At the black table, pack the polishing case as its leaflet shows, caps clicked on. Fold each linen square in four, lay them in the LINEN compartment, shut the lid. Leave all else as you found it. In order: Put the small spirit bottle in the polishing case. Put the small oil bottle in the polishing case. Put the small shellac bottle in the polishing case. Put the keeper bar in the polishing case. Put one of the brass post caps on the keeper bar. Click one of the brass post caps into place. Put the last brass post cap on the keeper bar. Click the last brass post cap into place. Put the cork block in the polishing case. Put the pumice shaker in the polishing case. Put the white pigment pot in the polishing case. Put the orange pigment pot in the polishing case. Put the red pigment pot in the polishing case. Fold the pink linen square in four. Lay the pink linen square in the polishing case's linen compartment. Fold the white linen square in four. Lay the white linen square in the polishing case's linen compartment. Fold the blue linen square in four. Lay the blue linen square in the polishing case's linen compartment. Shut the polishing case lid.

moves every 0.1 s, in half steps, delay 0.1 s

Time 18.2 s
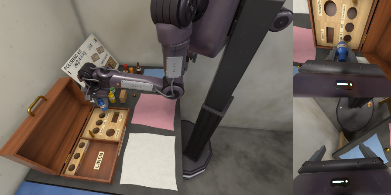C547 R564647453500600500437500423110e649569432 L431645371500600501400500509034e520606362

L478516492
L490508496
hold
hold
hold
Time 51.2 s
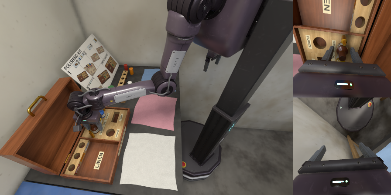C547 R598646447500600500420500440110e675569407 L423658345500600500400500510054e511604366

L506430522
L511454546
L517478572
L522494586
L524502592
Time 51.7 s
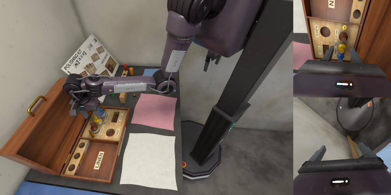C547 R598646447500600500420500440110e675569407 L425643354500600500400500509054e513604369

L524502592
L526502590
L524500590
L524502592
L524502590
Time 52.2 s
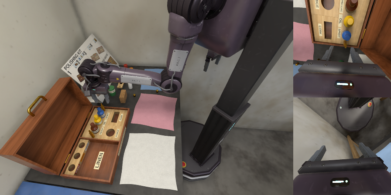C547 R598647447500600500420500440110e675569407 L432644382500600500400500510054e520605371

L524502590
L522504590
L520510590
L520514588
L520520588500502500500
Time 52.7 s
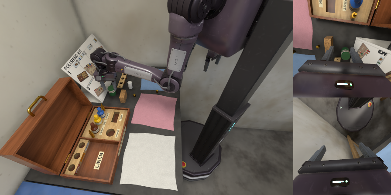C547 R598647447500600500420500440110e675569407 L437646405500600500400500510054e520605372

L520522588
L518522588502502500500
L518522588502502500500
L520522588502502500500
L520520586500502500500
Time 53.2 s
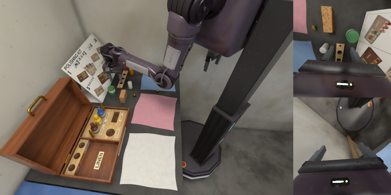C547 R598647447500600500420500440110e675569407 L442653432500600500401500511054e514604379

L517518578500502500500
L513516566
L511512550502502500500
L509508534
L504504516
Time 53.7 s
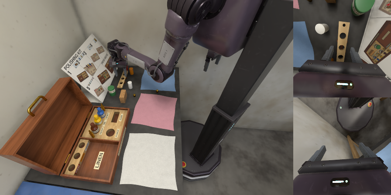C547 R598647448500600500420500440110e675569407 L446657449500600500401500513054e510602386

hold
L502498498
hold
hold
hold
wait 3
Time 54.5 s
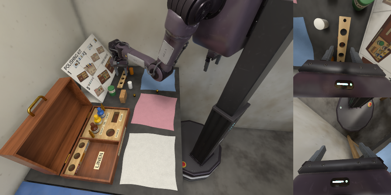C547 R598647447500600500420500440110e675569407 L446658451500600500401500513054e510601387

L500508498
L500518498500500500497
L500526498
L500532498
L500536498
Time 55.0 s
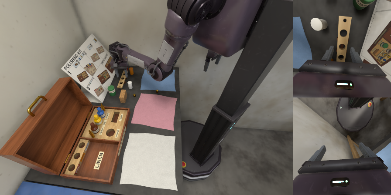C547 R598647447500600500420500440110e675569407 L446664451500600500401500513054e510601387

L502536498
L502528498
L500516498
L500506498
hold
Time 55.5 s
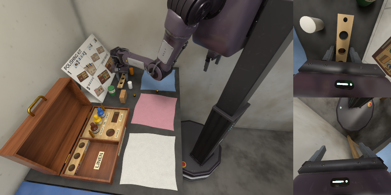C547 R598647447500600500420500440110e675569407 L446670451500600500401500513051e509601388

hold
hold
L502498500500500500460
L502498500500500500460
L502498498500500500460
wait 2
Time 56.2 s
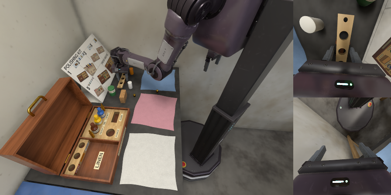C547 R598647447500600500420500440110e675569407 L446670451500600500401500513044e509601388

L500500500500500500460
L500500500500500500490
L500500498500500500490
L500500498500500500490
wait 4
L502482498
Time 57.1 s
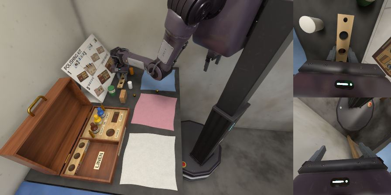C547 R598647447500600500420500440110e675569407 L446670451500600500401500513035e509601388

L502460496
L500438496
L500428490
L496434474
L491450456
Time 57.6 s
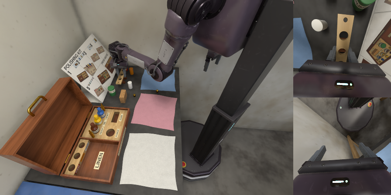C547 R598647447500600500420500440110e675569407 L446658450500600500401500513035e510601386

L485466436
L483478424
L481484418
L483484418
L483484420
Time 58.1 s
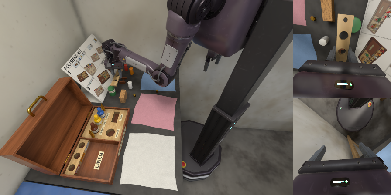C547 R598647447500600500420500440110e675569407 L442650433500600500401500513035e514604380

L483484420
L483484418e508504476
L483486418
L483490418
L483494418
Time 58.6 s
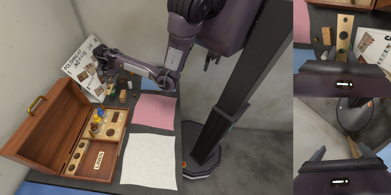C547 R598647447500600500420500440110e675569407 L436645409500600500401500513035e518605373

L485498418
L485498418
L484498416
L482498416
L482498416
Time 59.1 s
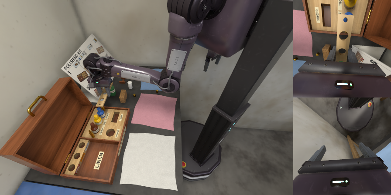C547 R598647447500600500420500440110e675569407 L431645386501600500401501513035e518605371

L485498418500500502500
L485498418
L485498418
L487502424
L489504436
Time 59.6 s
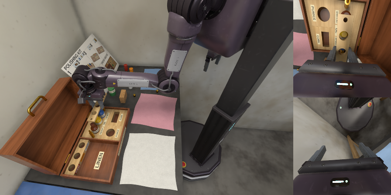C547 R598647447500600500420500440110e675569407 L426645364500600500401500513035e514605370

L495508462
L500510484
L502508498
hold
hold
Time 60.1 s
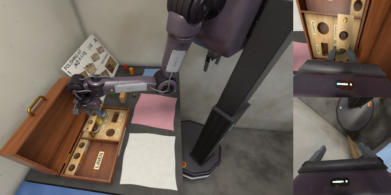C547 R598646447500600500420500440110e675569407 L424648357500600500401500513035e513604369

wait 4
L504496500
hold
hold
hold
L502500500
L502504500
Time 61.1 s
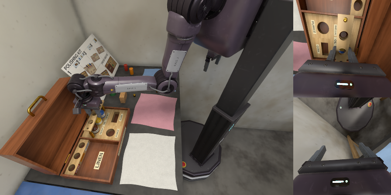C547 R598647447500600500420500440110e675569407 L425647357500600500401500513035e513604369

L502506500
L502508500
L502508500
L504508498
L504506498
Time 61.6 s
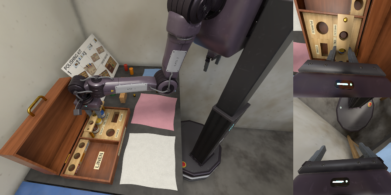C547 R598647447500600500420500440110e675569407 L424650357500600500401500513035e514604369

L502506500
L502506500
L502506500
L502508500
L502508500
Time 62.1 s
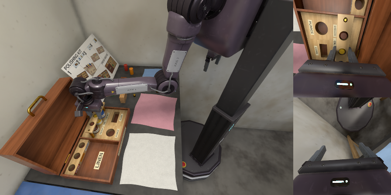C547 R598647447500600500420500440110e675569407 L425652357500600500401500513035e514604368

L502506498
L502506498
L502506500
L502508500
L504508500
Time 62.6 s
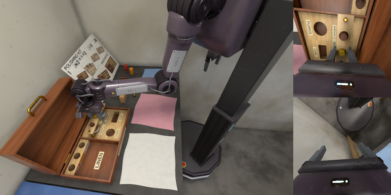C547 R598646447500600500420500440110e675569407 L424655357500600500401500513035e514604368

L502506500
L502508500
L502498500
hold
hold
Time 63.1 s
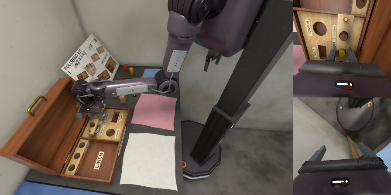C547 R598647447500600500420500440110e675569407 L425655357500600500401500513035e514604368

hold
hold
hold
L502498500500500500515
hold
hold
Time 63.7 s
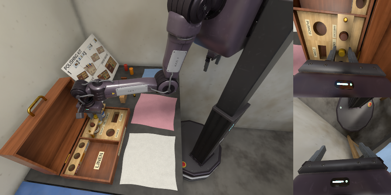C547 R598646447500600500420500440110e675569407 L424655357500600500401500513035e514604368

hold
hold
hold
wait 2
L504480498
L504460500
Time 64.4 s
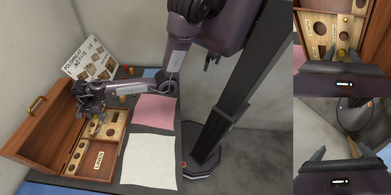C547 R598647447500600500420500440110e675569407 L425654357500600500401500513050e514604368

L512448510
L522450524500500500497
L539470543
L555494559500500500495
L561506567
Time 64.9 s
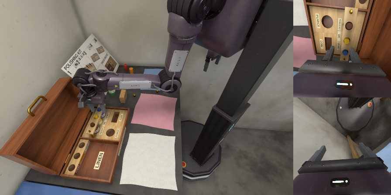C547 R598647447500600500420500440110e675569407 L432645366500600500401500513050e521605371

L561508567
L561508567
L561508567500500500495
L559508565
L559510565
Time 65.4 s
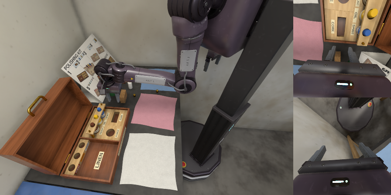C547 R598647447500600500420500440110e675569407 L449647384499600499401499513040e537605369

L555520565
L553530565502498498500
L549536563502496500500
L547540561500496500497
L543538555
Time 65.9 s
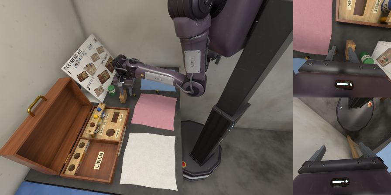C547 R598647447500600500420500440110e675569407 L462655400499600499401499511040e543604363

L537532547500498500496
L527524538502498500500
L518516524
L510508512
L504502502
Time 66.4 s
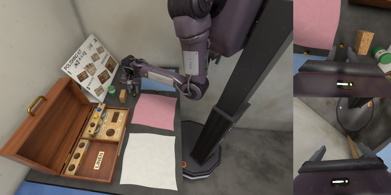C547 R598647447500600500420500440110e675569407 L470662411499600500400499510036e543603358

hold
hold
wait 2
L498500498
hold
hold
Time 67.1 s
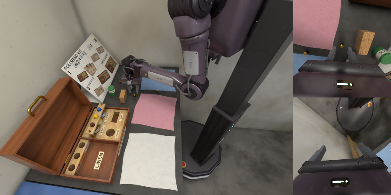C547 R598647447500600500420500440110e675569407 L469662411500600500400500510036e543603358

hold
L502504500
L502512500500500500497
L500522500
L500526500
L502528500500498500500
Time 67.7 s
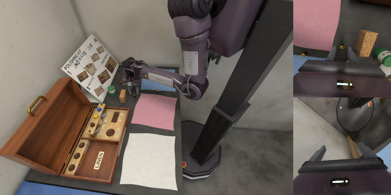C547 R598647447500600500420500440110e675569407 L469666411500600500400500510036e542603358

L500528500
L500520500
L500512500
hold
hold
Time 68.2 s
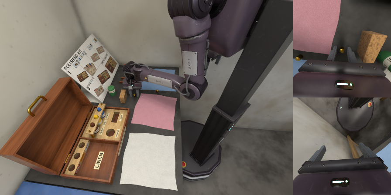C547 R598647447500600500420500440110e675569407 L469671411500600500400500509033e541604358

hold
hold
hold
L502500498500500500467
hold
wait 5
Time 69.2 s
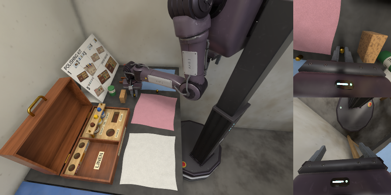C547 R598647447500600500420500440110e675569407 L470671411500600500400500509015e541604358

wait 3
L500480498
L498458498
L496438496
L492426490
L480430480
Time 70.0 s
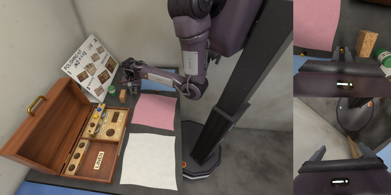C547 R598647447500600500420500440110e675569407 L469663411500600500400500509015e542603358

L465444471
L451462457
L441474449
L435480445
L433480443e458506521
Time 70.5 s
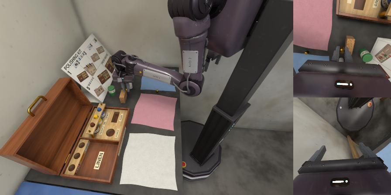C547 R598647447500600500420500440110e675569407 L458650402500600500400500509015e540604365

L435480443e454504515
L435480443e450504515
L435482445e444502513
L435486447500500500500e442498509
L435494449
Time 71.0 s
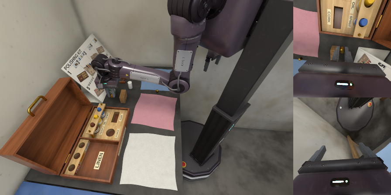C547 R598647447500600500420500440110e675569407 L440645387500600500400500509015e527606371

L441500455
L464504473500502502500
L488504488
L500502496
hold
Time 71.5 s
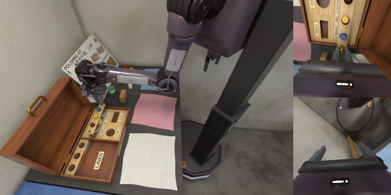C547 R598646447500600500420500440110e675569407 L427645378500600500400500510015e516605371

hold
hold
hold
L502502500
L504504500
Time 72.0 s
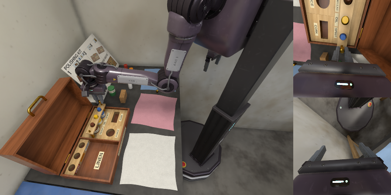C547 R598647447500600500420500440110e675569407 L427645378500600500400500510015e516605371

L504504498
L504504498
L504504500
L502506500
L502506500
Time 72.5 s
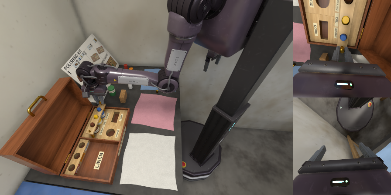C547 R598647447500600500420500440110e675569407 L427647378500600500400500510015e516605371

L502504498
L502504498
L502504500
L502504500
L502504500
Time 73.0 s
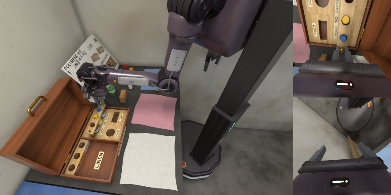C547 R598647447500600500420500440110e675569407 L427649378500600500400500510015e517605371

L502504498
L502506498
L502506500
L502498500
hold
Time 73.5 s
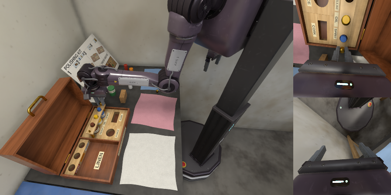C547 R598647447500600500420500440110e675569407 L427650378500600500400500510015e517605371

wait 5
L502500500
hold
L502502500
L502504498
L502506498
hold
L502508500
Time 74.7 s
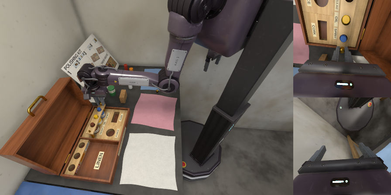C547 R598647447500600500420500440110e675569407 L427650378500600500400500510015e517605371

L502510500
hold
L502512500
L502514500
hold
L502516498
hold
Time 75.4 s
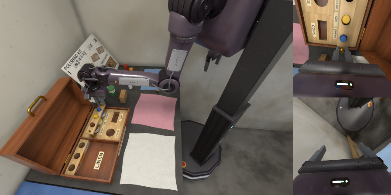C547 R598647447500600500420500440110e675569407 L427650378499600500400499510015e517605371

hold
hold
L502510500
L502506500500500498510
L502504500500500498509
L502502500
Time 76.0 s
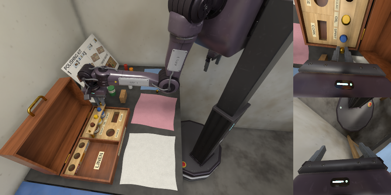C547 R598647447500600500420500440110e675569407 L427650378500600500400500510015e517605371

hold
hold
hold
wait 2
L502492498
L502486498
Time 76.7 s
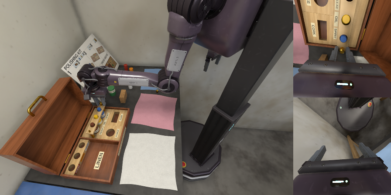C547 R598646447500600500420500440110e675569407 L427650378500600500400500510024e517605371

L502478498
L504472498
L502476500
L502486500
L502492498
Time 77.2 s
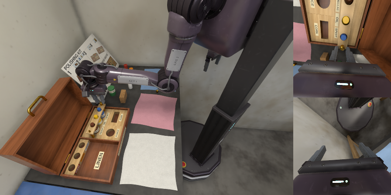C547 R598646447500600500420500440110e675569407 L427645378500600500400500510024e516605371

L502496498
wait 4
L504498500
hold
hold
hold
L502498498500498502476
hold
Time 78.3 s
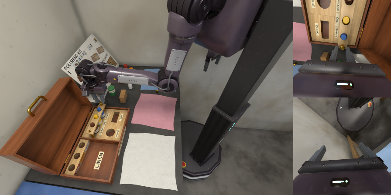C547 R598647447500600500420500440110e675569407 L427645378500600500400500509024e516605371

L502498500502500500500
hold
hold
hold
hold
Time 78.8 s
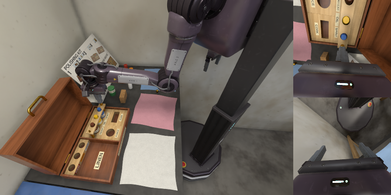C547 R598647447500600500420500440110e675569407 L427645378500600501400500509000e516605372

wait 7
L502500500
L502502500
L502502498
L502502498
L502504498
L502504500
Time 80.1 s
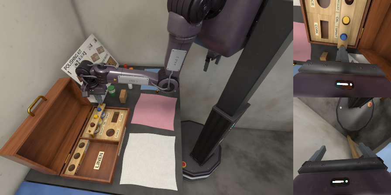C547 R598647447500600500420500440110e675569407 L427646378500600501400500509000e516605372

L502506500
hold
L502510500
hold
L502512500
L502514500
L502516500
